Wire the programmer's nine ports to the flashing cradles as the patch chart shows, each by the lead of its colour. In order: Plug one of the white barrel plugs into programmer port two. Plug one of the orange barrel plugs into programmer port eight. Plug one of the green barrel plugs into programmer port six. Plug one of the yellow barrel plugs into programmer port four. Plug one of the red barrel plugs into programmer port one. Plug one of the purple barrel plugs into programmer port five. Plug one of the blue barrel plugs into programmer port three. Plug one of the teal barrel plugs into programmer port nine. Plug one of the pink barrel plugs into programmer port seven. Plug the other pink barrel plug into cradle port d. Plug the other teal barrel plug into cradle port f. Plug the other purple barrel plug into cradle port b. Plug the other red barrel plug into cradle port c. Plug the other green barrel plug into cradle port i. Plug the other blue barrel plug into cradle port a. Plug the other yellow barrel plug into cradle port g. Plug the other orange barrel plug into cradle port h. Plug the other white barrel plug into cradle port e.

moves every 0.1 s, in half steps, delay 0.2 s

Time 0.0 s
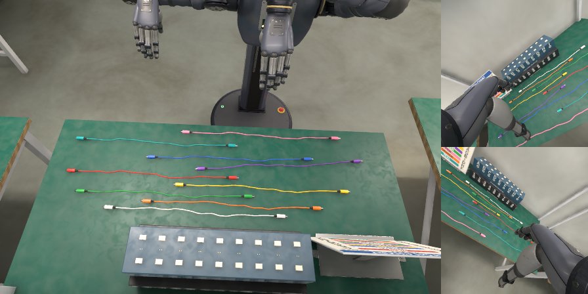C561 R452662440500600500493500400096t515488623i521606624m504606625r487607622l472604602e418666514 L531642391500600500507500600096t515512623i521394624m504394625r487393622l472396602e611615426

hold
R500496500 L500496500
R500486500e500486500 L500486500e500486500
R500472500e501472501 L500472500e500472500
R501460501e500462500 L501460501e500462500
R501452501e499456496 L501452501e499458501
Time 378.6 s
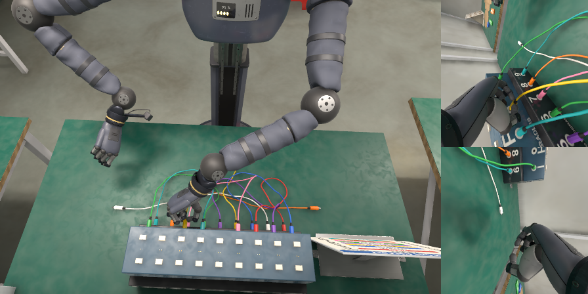C561 R403717364433573485522500402009t518530606i518564607m506544574r490540566l479539560e378626424 L477713306509580441599487498002t517465606i518441607m506454562r490457556l478458551e565646364

Lt501481489i500517489
Lt502479487i503519487
Lt503478485
Lt502478485i503520486
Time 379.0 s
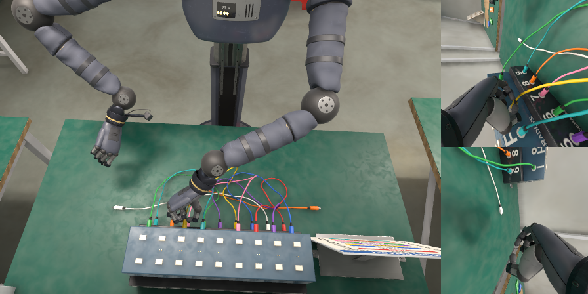C561 R403717364433572485522500402009t518530606i518564607m506544574r490540566l479539560e378626424 L477713306508574434599488499002t518465607i519441607m506454562r490457556l478458551e566649366

hold
L503498492
L503498489
L502498487
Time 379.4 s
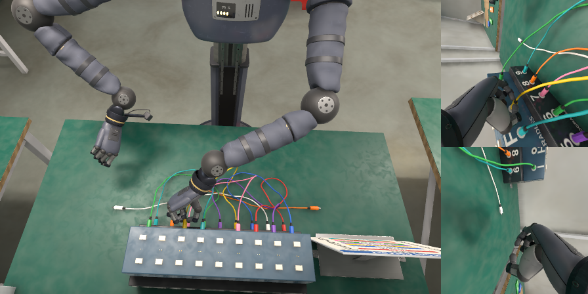C561 R403717364433572485522500402009t518530606i518564607m506544574r490540566l479539560e378626424 L477713306508574434599488499002t518465607i519441607m506454562r490457556l478458551e566649366

L503498486
L504498483
L505498482
L504498480
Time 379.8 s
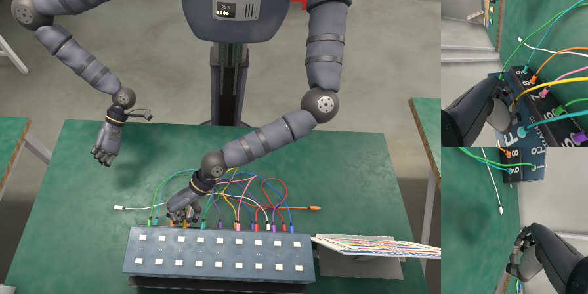C561 R403717364433572485522500402009t518530606i518564607m506544574r490540566l479539560e378626424 L477712305508574434599488499002t518465607i519441607m506454562r490457556l478458551e566649365

L505500479
L505500479
L504500478i503519488
L505500482
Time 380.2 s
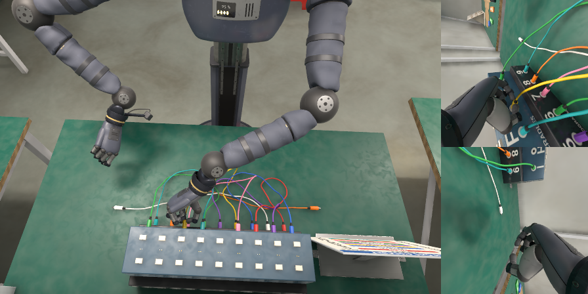C561 R403717364433572485522500402009t518530606i518564607m506544574r490540566l479539560e378626424 L477712304508574434599488498002t519465607i520442606m506454562r490457556l478458551e565648365

hold
L505500482
L505500485
L505500493
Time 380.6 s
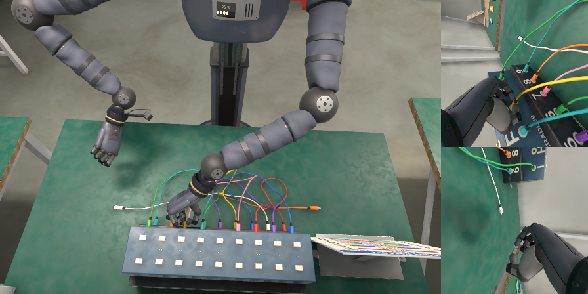C561 R403717364433572485522500402009t518530606i518564607m506544574r490540566l479539560e378626424 L476712304508574434599488498002t519465607i519441606m506454562r490457556l478458551e565648365

L504500496
hold
hold
hold
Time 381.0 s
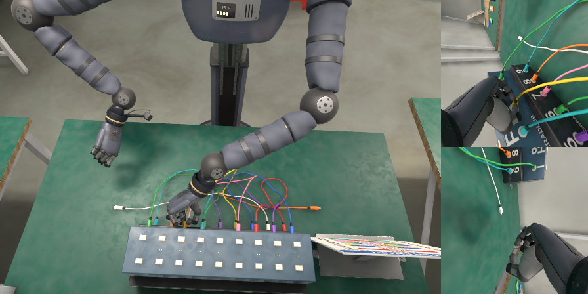C561 R403717363433573485522500402009t518530606i518564607m506544574r490540566l479539560e378626424 L476712304508574433599488499002t519465607i519441606m506454562r490457556l478458551e565648365

L503500497t500488493i502511495
L503500500t500500499i500501500
L501502501t500502500i500499500
L500502503t500504501i499497500
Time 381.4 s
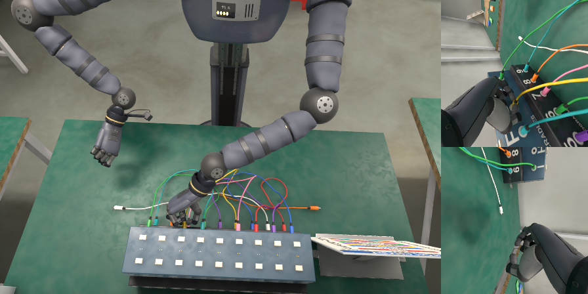C561 R403717363433573485522500402009t518530606i518564607m506544574r490540566l479539560e378626424 L476712304508574433599488499002t518465607i520442607m506454562r490457556l478458551e565648365

Lt500504500i499496499
L500498503
L501492504t500502499i500498500m500501504r500502503l501502502
L504484510i500498501m500501506r500501503l501502503
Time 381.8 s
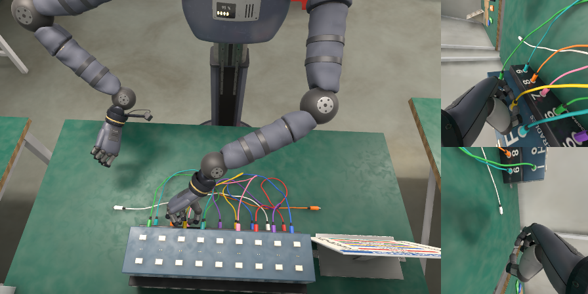C561 R403717363433573485522500402009t518530606i518564607m506544574r490540566l479539560e378626424 L477713304508574433599488499007t518469607i519438606m506454562r490457556l478458551e565649365

L506474519t499501500i499499501r500502506l501501505
L513466529i499499501m500500506r500500504l501501504
L529464541500498500500m500500505r500501503
L552466550499494499500m500501505r500500502l500500502
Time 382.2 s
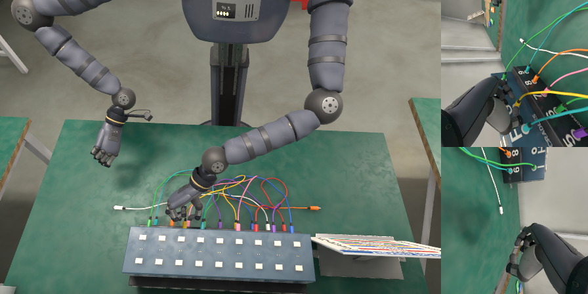C561 R403717363433573485522500402009t518530606i518564607m506544574r490540566l479539560e378626424 L477708307508574433599488499009t518470606i518436607m506456568r490459561l478460555e568648365

L573476550497482500500r500500502l500500502e576514520
L589484546499472501500r500500502
L596492537499464501500m500500501r500500502l500500502
L596496528499462501500
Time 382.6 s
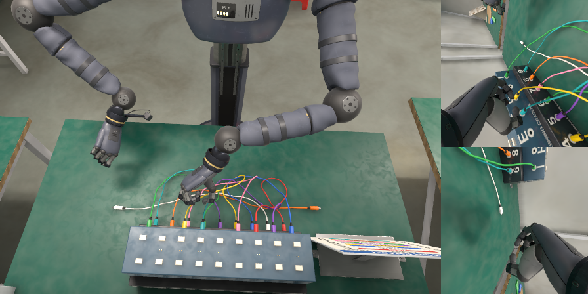C561 R403717363433573485522500402009t518530606i518564607m506544574r490540566l479539560e378626424 L490702317514573433599488508009t517470606i518436608m506457573r490459564l478461558e581650367

L593500518497460500500r500501501
L592502511497460500500r500501501
L589502508497462500500
L587502507496462501500e540508529
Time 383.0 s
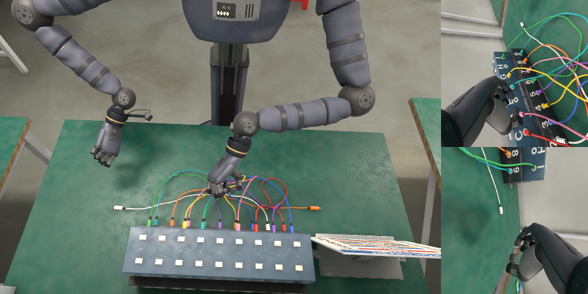C561 R403717363433573485522500402009t518530606i518564607m506544574r490540566l479539560e378626424 L511701323531573439593490535009t517470606i518436608m506457574r490459566l478461560e595655376

L586506505496462501500
L583508502497460500500
L581510502497460500500
L581512502497462500500
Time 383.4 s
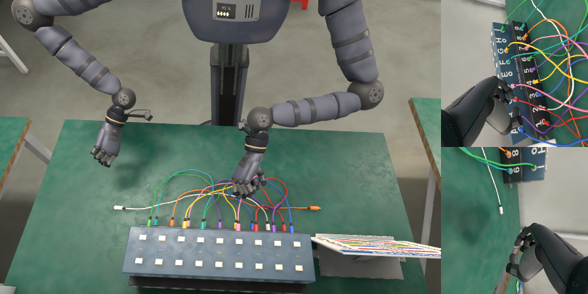C561 R403717363433572485522500402009t518530606i518564607m506544574r490540566l479539560e378626424 L530702325546572448580492559009t517470606i518436608m506457574r490460566l478461560e604657383

L582516501497462500500
L581518499497462500500e522500521
L581524499497462500500e520498519
L579526498497462503500
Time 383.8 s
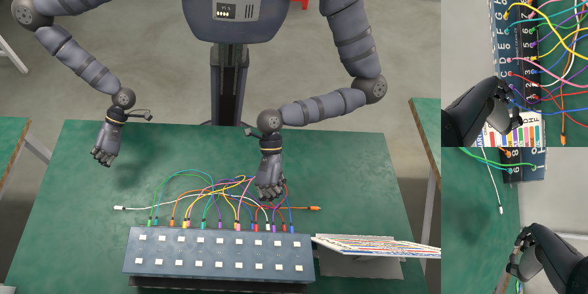C561 R403717363433573485522500402009t518530606i518564607m506544574r490540566l479539560e378626424 L548705326558571461560494580009t517470606i518436608m506457574r490460566l478461560e609659390

L582532498497462503500
L582536498497462500500
L584544499497462500500
L584548499497464500500
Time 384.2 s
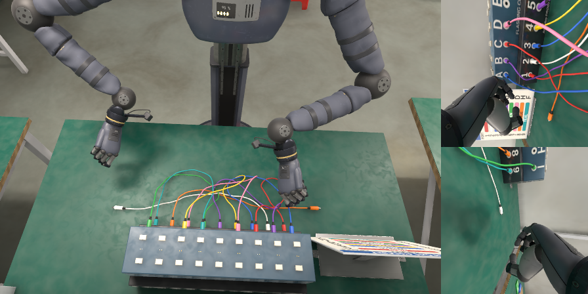C561 R403717363433573485522500402009t518530606i518564607m506544574r490540566l479539560e378626424 L566711326566572478535497594009t517470606i518436608m506457574r490460566l478461560e613659395

L577550498497468500500e507504513
L567548499499472501500e504504507
L548538499499480501500e500504506
L533528500497486500500
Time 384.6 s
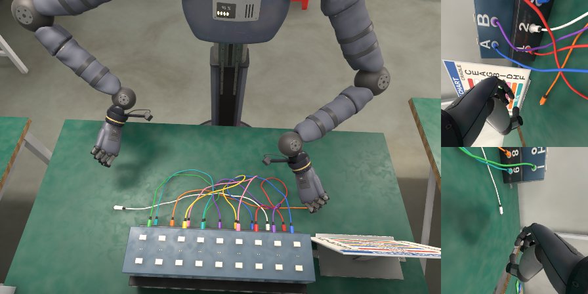C561 R403717363433573485522500402009t518530606i518564607m506544574r490540566l479539560e378626424 L583721327569572494510499599009t517470606i518436608m506457574r490460566l478461560e615661399

L516514499
hold
L500500500
hold
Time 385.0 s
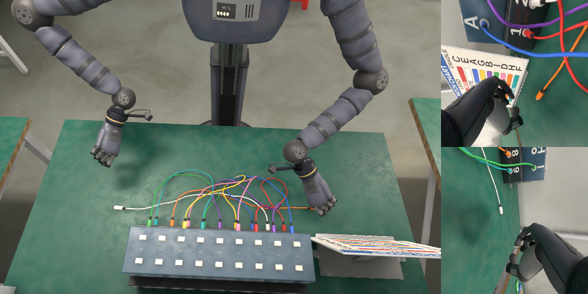C561 R403717363433572485522500402009t518530606i518564607m506544574r490540566l479539560e378626424 L589726327570572499501500600009t517470606i518436608m506457574r490460566l478461560e615662400

L499502501
L492514500
L485530498501502501500
L483544499
L483550499500502500500
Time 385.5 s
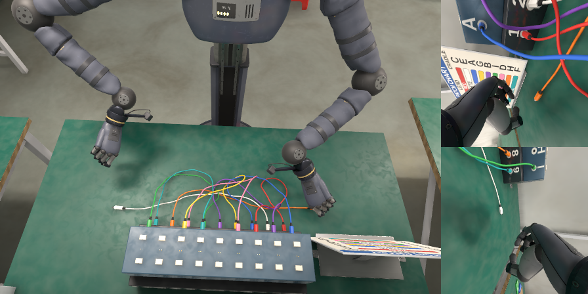C561 R403717363433572485522500402009t518530606i518564607m506544574r490540566l479539560e378626424 L588728327569572499502500600009t517470606i518436608m506457574r490460566l478461560e614662400

L489544500
L494536500500502500500
L499532501
L499530501
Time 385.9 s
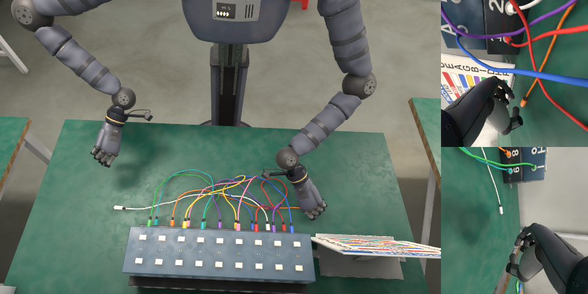C561 R403717363433573485522500402009t518530606i518564607m506544574r490540566l479539560e378626424 L585738326570572499503499600009t517470606i518436608m506457574r490460566l478461560e608666399

L499524501
L500516500
L500508500
hold
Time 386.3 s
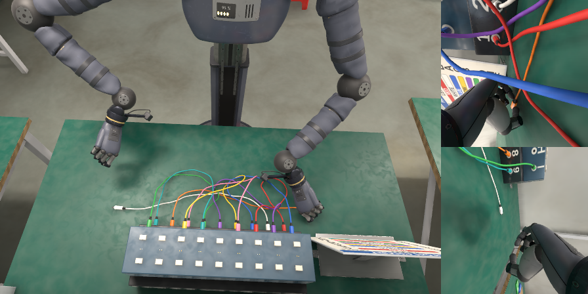C561 R403717363433573485522500402009t518530606i518564607m506544574r490540566l479539560e378626424 L585744327570572498503499600009t517470606i518436608m506457574r490460566l478461560e605668400

hold
hold
L500506500t501495500i501504500
L500512500
L499516501
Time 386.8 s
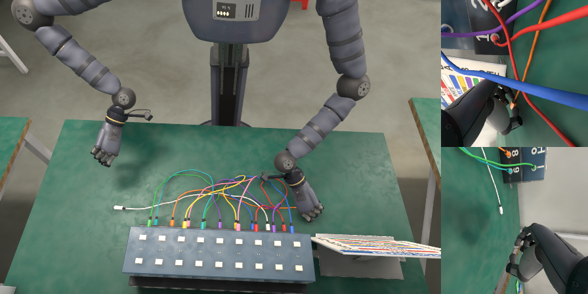C561 R403717363433572485522500402009t518530606i518564607m506544574r490540566l479539560e378626424 L585744326569572498503500600009t517470606i518436607m506457574r490460566l478461560e604668400

L498516504i500504501
L498518504
Lt501498501i500504501
L498520507t501503501i500504501
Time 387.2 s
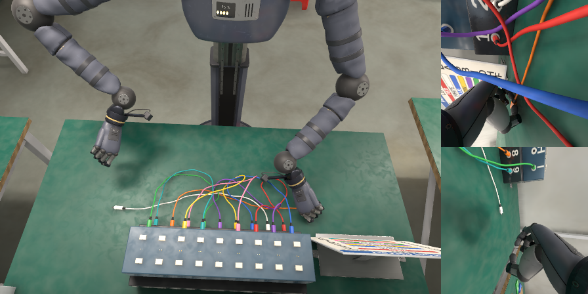C561 R403717364433573485522500402009t518530606i518564607m506544574r490540566l479539560e378626424 L585744326569572497503501600003t517466606i518439607m506457574r490460566l478461560e604668399

Li500502501
Lt502494497i501507497m500500499r500500499l501500499
Lt503485492i503514492m500500497r500500497l501500497
Lt504479487i504519488
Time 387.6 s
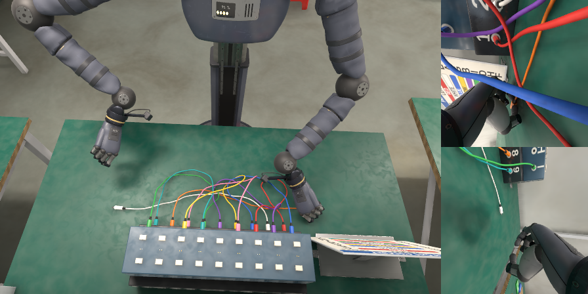C561 R403717364433573485522500402009t518530606i518564607m506544574r490540566l479539560e378626424 L585744325569572497503501600003t517467606i518440607m506457574r490460566l478461560e604668399

Lm500500497r500500497l501500497
Lt503480488m500500497r500500497l501500497
Lm500500497
Li504520488m500500497r500500497l500500498
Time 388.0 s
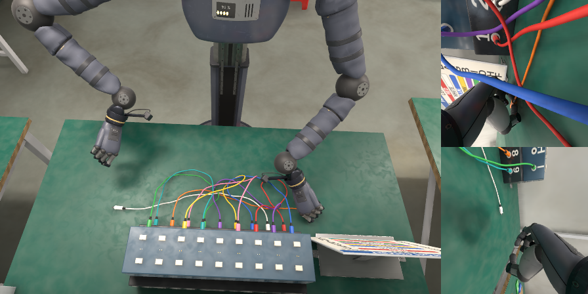C561 R403717364433573485522500402009t518530606i518564607m506544574r490540566l479539560e378626424 L585744325569572497503501600001t517464605i518440606m506457570r490460562l479461556e604668399

Lm500500497r500500497l500500498
hold
L500504500501500501500m500500497r500499498l500499498
L498510507503502500500
L498510510
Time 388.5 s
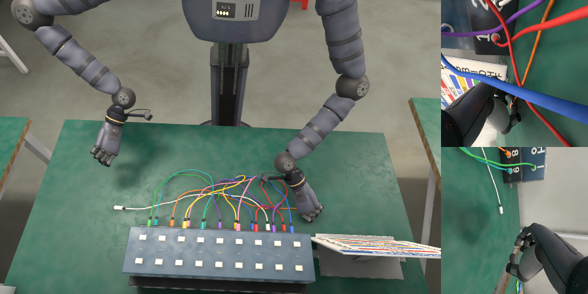C561 R403717364433573485522500402009t518530606i518564607m506544574r490540566l479539560e378626424 L585744325569572497503501600001t517464605i518440607m506457566r491460559l479461553e604668399

L497506514t504480487m500499499r499499499l500499499
L496496520
L493486528503500500500
L487476539503504500500t503481487i504518488m500499499r500499499l500499499
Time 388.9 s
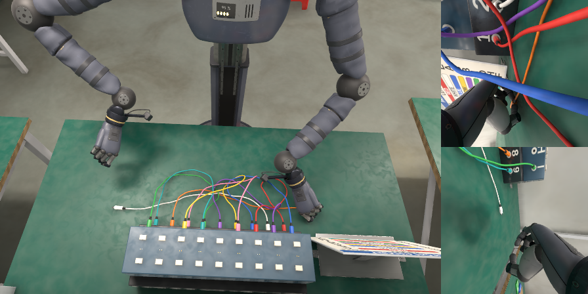C561 R403717363433573485522500402009t518530606i518564607m506544574r490540566l479539560e378626424 L585744326569572497503501600001t517464606i519440607m506456564r490459557l479460552e604668400

L479474557503510500500t502486491i502514492m500499498
L474474570503518500500t501490494i502510495r500499498l500499499
L470480577506528503500t501488492i502512493r500499499
L470486574507534505500t502486491i501514491e547478530
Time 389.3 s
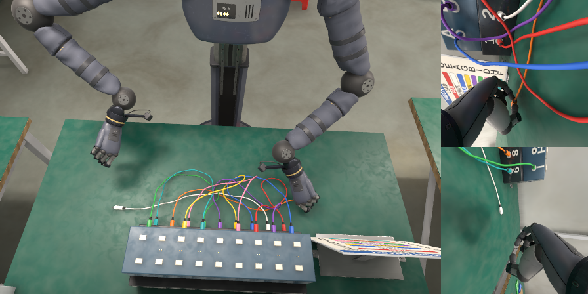C561 R403717363433572485522500402009t518530606i518564607m506544574r490540566l479539560e378626424 L582740335569573496507499600001t518464606i519441607m506455562r490458556l478458551e609668405

L470490568507536505500t502484490i502516490m500500501r500499500e543476523
L472492564506536503500t503481488i504517489l500500501
L470492562507536505500t503479486i505519487
L469494561507536505500t502481487i504517488
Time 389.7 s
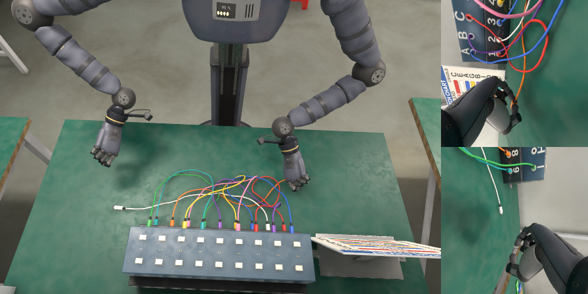C561 R403717363433572485522500402009t518530606i518564607m506544574r490540566l479539560e378626424 L575736350564575483530496595002t518465606i518441607m506455562r490457555l478458550e619664411

L469494558507538505500t502484491i503514491l501500500
L471496557507538505500t502485491
L471496554507536505500t501489494i502510494m500500499
L469498552507536505500
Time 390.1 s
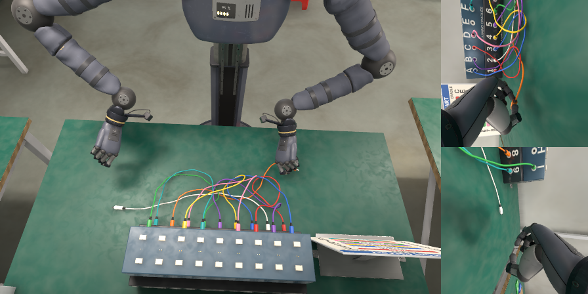C561 R403717363433572485522500402009t518530606i518564607m506544574r490540566l479539560e378626424 L568734362555578470555493583002t518465606i518441607m506455562r490457555l478458551e625659416

L468498551505536506500t500491495i501508495e517480501
L467498550505536506500t501490494i502509494m500500501
L464496547507536505500t501491495i502508495
L461498546507538505500
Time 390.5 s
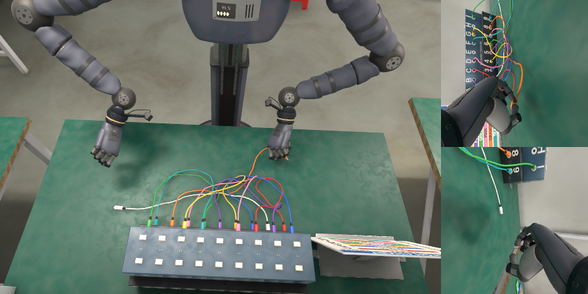C561 R403717363433572485522500402009t518530606i518564607m506544574r490540566l479539560e378626424 L561734374543581460576492565002t518465606i518441607m506455562r490457555l478458551e630655418

L461498544507538505500
L458498544507536505500
L454496542507536505500
L452496539507536505500
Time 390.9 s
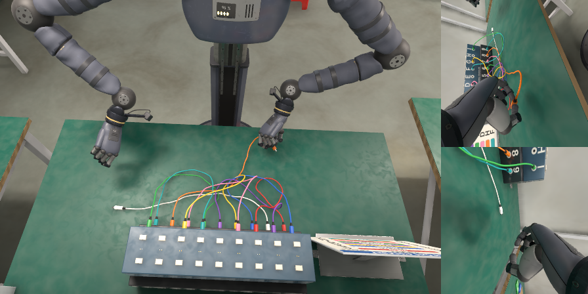C561 R403717363433572485522500402009t518530606i518564607m506544574r490540566l479539560e378626424 L552733383528584454591492541002t518465606i519441607m506455563r490457555l478458551e632653418

L449496536507536505500
L445496534507538505500
L442494531505538506500t500490495i501510495e481508458
L438494527507536505500t500491495i501509495e471510448
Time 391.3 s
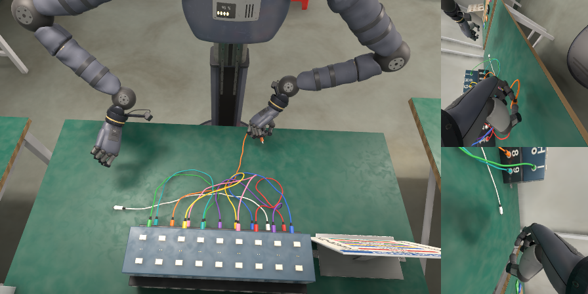C561 R403717363433572485522500402009t518530606i518564607m506544574r490540566l479539560e378626424 L541733392513587452599493515002t518465606i519441607m506455563r490457555l478458551e631653416

L432494524507536505500e463510442
L427490518507538505500t501490494i502510494
L423486514507538505500t501491495i502509495
L415482508506528503500t501489494i502511494
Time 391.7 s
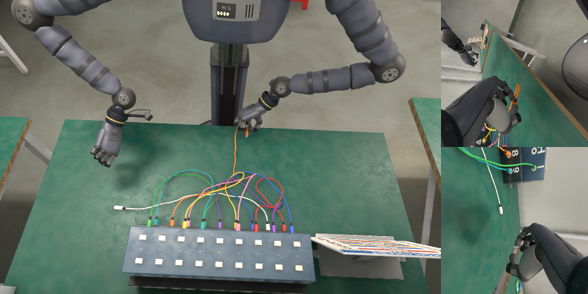C561 R403717363433572485521500402009t518530606i518564607m506544574r490540566l479539560e378626424 L527732398497589454599497487002t517465606i518441607m506455563r490457555l478458551e625656405

L405476503501516501500t502487492i503513492
L401468496499504501500t502487493i503512493
L400460489494496500500t501491495i502509495e410528464
L406452480492494500500e409522466
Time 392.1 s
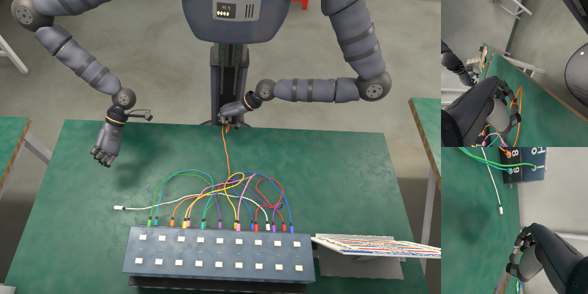C561 R403717363433572485522500402009t518530606i518564607m506544574r490540566l479539560e378626424 L508728400486590458594500466002t517465606i518441607m506455563r490457555l478458551e610659391

L412446469492492500500t501492496e412514469
L421446458492490500500e421504470
L429446443490490501500
L438450429489490500500
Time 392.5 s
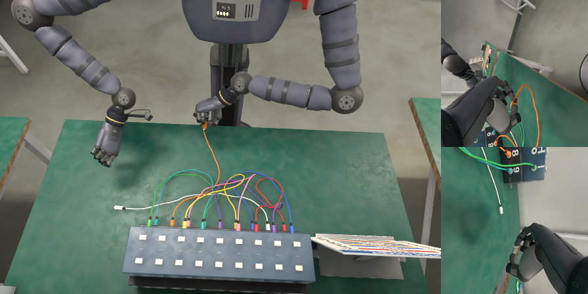C561 R403717363433572485522500402009t518530606i518564607m506544574r490540566l479539560e378626424 L487718395488588454595498470002t517465606i519441607m506455563r490457555l478458551e591664383

L448458417489490500500
L459468410489492500500t502490494
L466474404489492500500
L473480400490490501500t502488493i502511493e474468469
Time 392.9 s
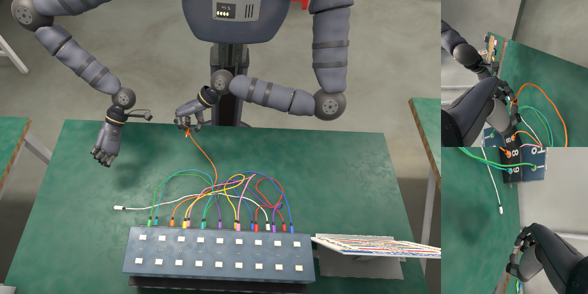C561 R403717363433572485522500402009t518530606i518564607m506544574r490540566l479539560e378626424 L474708380492584446597495478002t517465606i519441607m506455563r490457555l478458551e577661376

L476486397490490501500t502488494
L480490396490492501500
L483494396489492500500t501490495i500509494
L488498395490492501500t502488494i501511493
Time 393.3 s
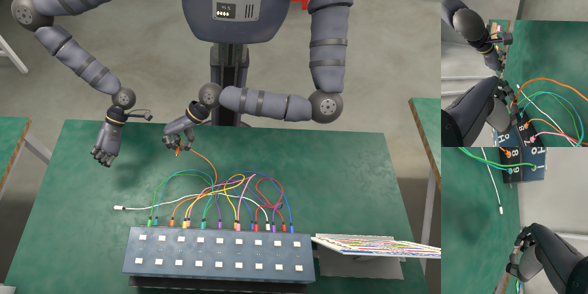C561 R403717363433572485522500402009t518530606i518564607m506544574r490540566l479539560e378626424 L468703358496580440599493485002t517465606i520441607m506455563r490457555l478458551e572655370

L488500395492492500500t502486492i501513491
L492504399492492500500t503484491i503515490e474476483
L491504410493494501500t503483489i499517488
L496504428t504482489i498518487
